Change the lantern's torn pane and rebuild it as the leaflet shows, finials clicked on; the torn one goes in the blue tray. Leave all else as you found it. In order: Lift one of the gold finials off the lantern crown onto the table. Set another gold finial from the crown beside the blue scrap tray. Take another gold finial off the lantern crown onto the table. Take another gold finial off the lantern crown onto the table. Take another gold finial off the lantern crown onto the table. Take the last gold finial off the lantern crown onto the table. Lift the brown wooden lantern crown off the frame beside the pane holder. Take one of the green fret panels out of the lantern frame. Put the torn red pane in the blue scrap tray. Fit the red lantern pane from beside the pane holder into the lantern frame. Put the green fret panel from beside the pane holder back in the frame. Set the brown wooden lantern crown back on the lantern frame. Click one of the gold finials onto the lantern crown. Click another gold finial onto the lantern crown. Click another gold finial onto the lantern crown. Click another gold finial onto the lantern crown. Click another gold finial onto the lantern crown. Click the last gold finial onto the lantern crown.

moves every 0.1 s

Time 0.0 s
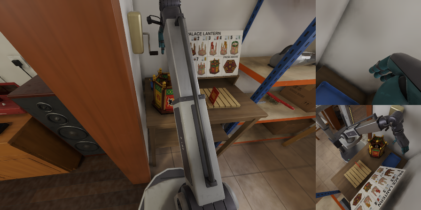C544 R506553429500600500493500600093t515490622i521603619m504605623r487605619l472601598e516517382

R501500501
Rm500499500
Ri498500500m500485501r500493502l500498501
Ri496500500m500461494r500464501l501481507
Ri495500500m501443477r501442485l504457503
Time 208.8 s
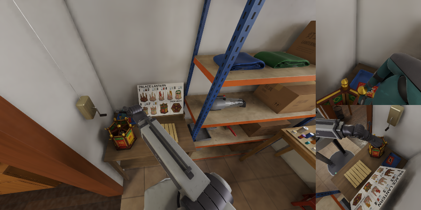C544 R429654376449585492484500599000t515538622i516561622m507533574r492529566l483531559e480614336

R465500478500519501500
R467501474499520500500
R469502471499520500500
R471504472500518500500
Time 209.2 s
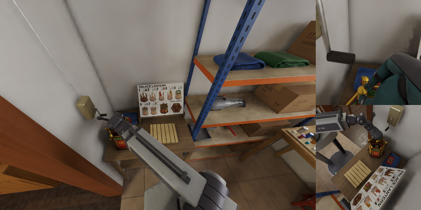C544 R414655365448585506512500599000t515538622i516561622m507533574r492529566l483531559e462614321

R480510481500515500500
R490516490500512501500
R497512497500507501500
Rt501506498i500496499
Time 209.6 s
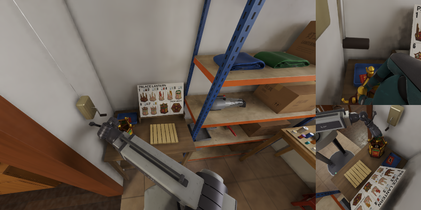C544 R410660361449585514526500596000t515538622i516561622m507533574r492529566l483531559e453619313

R501500501t501505499i500497500m500500502r499500501l500500503
Rm500500503r499500502
R500500502m500500503l500501504
R495503504499500500500m500500503r500500501
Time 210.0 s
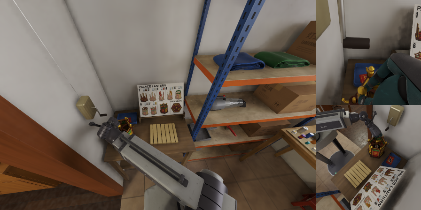C544 R410660361449585514526500597000t515538622i516561622m507533576r492529569l482531561e453619313

R491506505
R491507505
R494506503
R497506502
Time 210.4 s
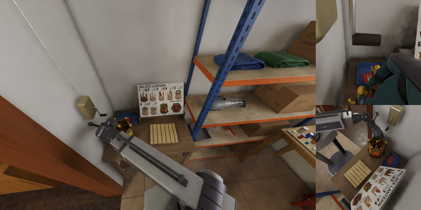C544 R406663362449585513526501596000t515538622i516562622m507533578r492529570l482531562e449621315

R500505501
R501505501
R501505501
R501504501
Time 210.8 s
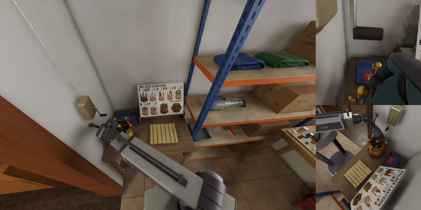C544 R406665362449585513526500597000t515538622i516562622m507533578r492529570l482531562e449623315

R501503501
hold
hold
hold
R501500501t501510496i501492498l501500501
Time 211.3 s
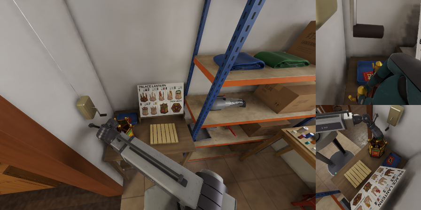C544 R406666362449585513526500597000t515538622i516562622m507533578r492529570l482531562e449623315

R501501501t502515494i502487497m500500498r500500497l501500499
Rt502516493i502485496m500499496r500500496l501500497
R501501501m500499496l501500496
Rt502517493i502485496m500499496r500500496
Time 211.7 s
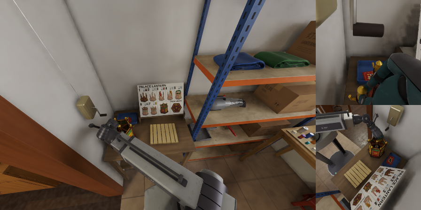C544 R406666362449585513526500596000t516539622i516560622m507532575r492529567l483531559e449624315

R501501501m500500497r500500496l501500498
R501503501i502486496m500500497
R501504501
R500505501
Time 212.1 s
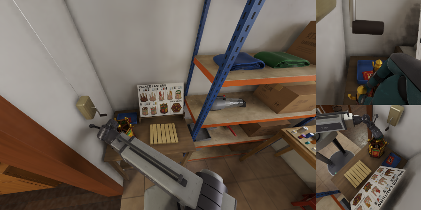C544 R406667362449585513526500596000t516539622i516560622m507532571r492529564l483531557e449625315

R500506501t502520491i503483495
R500507501t502519491i503484495
Rt500513495i501491498m500500502r499500500l501500502
Rt500508497i500495499m500501505r499500503l501500504
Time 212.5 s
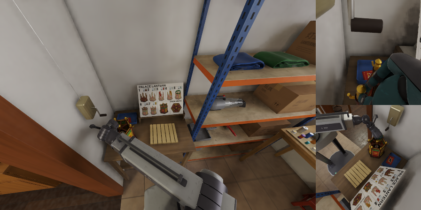C544 R406668363449585514526500596000t517540621i517560622m507532572r492529565l483531558e448625315

Rm500501507r499501505l500500506
R499503501t499508497m500501506r500501505l500500506
R499499502m500501505r500501504l500501505
R499497502
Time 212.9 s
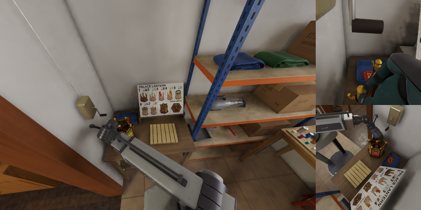C544 R406667363449585513526500596000t516539621i516561622m507534579r492530572l482531564e448625315

R499496501m500501503l501500503
R500496501
Rt502510496i501492498l501500501
Rt503511496i502490498m500500501
R500497501t503512495i502489497m500499500r500499498
Rt502509497i501491498m500500499l501500500
Rt501503499i501497499m500500501r500500499l501500500
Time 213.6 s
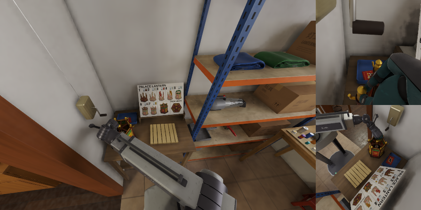C544 R406667362450585513526501596000t514540621i516561622m506534579r492530572l483531565e449624315

R500498501t500499500i500501500m500500501r500500501l500500501
Rl500500501
Rt500499500i500501500
R500497501t501499500
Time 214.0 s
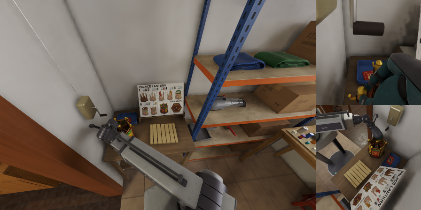C544 R406667362449585513526501596000t514538622i516564622m506534580r492530573l482531565e449624315

R501495501t501497500i500502501
R507492500t501491500i499506501m500501502r500501501l500501502
R513490498t501487500i499510501m500501503r499501502
R518488496t500486500i499510500m500501503r499501503l500501502
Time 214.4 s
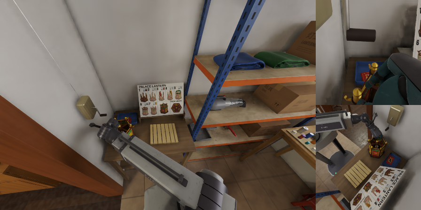C544 R408664362449585513526501596007t515530622i515570623m506535582r492531575l482531567e451622314

R520486497i500507500m500501503l500501502
R517481503t500495500i500502500m500501503r500500502l500501502
R513476511m500501503l500501502
R515474524r500500501
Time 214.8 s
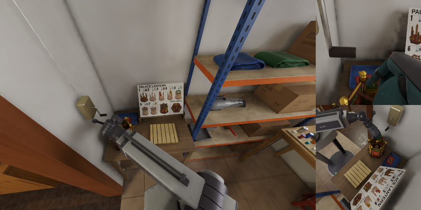C544 R415656363449585513526501597020t515521622i515575623m506536586r491531578l482532569e457615314

R521473536
R525474542l500500501
R527475542
R527476542
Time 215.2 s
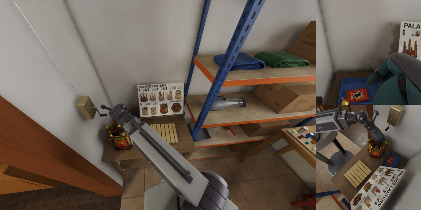C544 R424645378449585513526501597020t515520622i515575623m506536586r491531578l482532570e464606328

R527479543l500500501
R527488544
R526498543
R519509531
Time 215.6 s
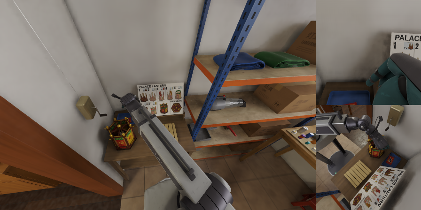C544 R436640398449585513526501597020t515520622i515575623m506536586r491531578l481532570e472602343

R511516517
R505512506
R502504502
hold
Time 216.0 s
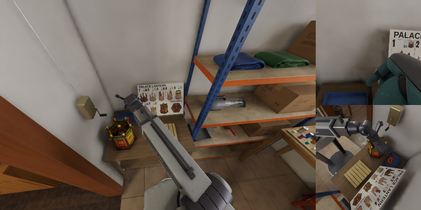C544 R438644401449585513526501597020t515520622i515575623m506536586r491531578l481532570e474606347

hold
hold
hold
hold
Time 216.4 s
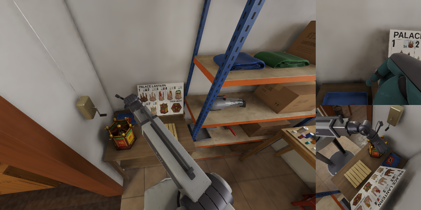C544 R438644401449585513526501596020t515520622i515575623m506536586r491531578l481532570e474606346

hold
hold
hold
hold
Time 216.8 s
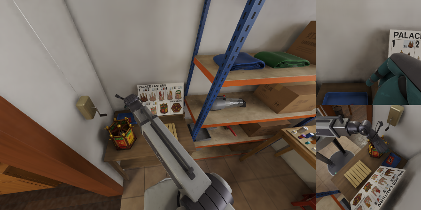C544 R438644401449585513526501596020t515520622i515575623m506536586r491531578l481532570e474606346

done
